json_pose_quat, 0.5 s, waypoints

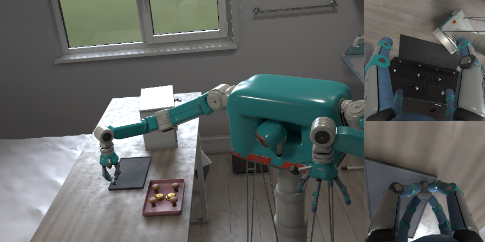R 334 -697 60, -1 0 -100, 2 -100 0, 21, tips 0 -17 122, 17 0 122, 0 18 123, -18 0 123. L 372 256 272, -1 2 -100, 0 -100 -2, 126, tips 0 73 123, 73 0 123, 0 -73 123, -73 0 123. Base. Camera 1484 622 1065, -72 -56 -41, -57 81 -11
{"right": {"position": [0.334, -0.697, 0.060], "rotation": [0.002, -1.000, -0.012, 0.002], "gripper": 0.021, "thumb": [0.000, -0.017, 0.122], "index": [0.017, 0.000, 0.122], "middle": [0.000, 0.018, 0.123], "ring": [-0.018, 0.000, 0.123]}, "left": {"position": [0.372, 0.256, 0.272], "rotation": [0.010, -1.000, 0.001, 0.003], "gripper": 0.126, "thumb": [0.000, 0.073, 0.123], "index": [0.073, 0.000, 0.123], "middle": [0.000, -0.073, 0.123], "ring": [-0.073, 0.000, 0.123]}, "base": [0.000, 0.000, 0.000]}

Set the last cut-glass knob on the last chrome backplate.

{"right": {"position": [0.323, -0.699, 0.105], "rotation": [-0.006, -1.000, -0.020, -0.006], "gripper": 0.007, "thumb": [0.000, -0.011, 0.120], "index": [0.008, -0.001, 0.118], "middle": [0.001, 0.006, 0.118], "ring": [-0.006, -0.001, 0.118]}}
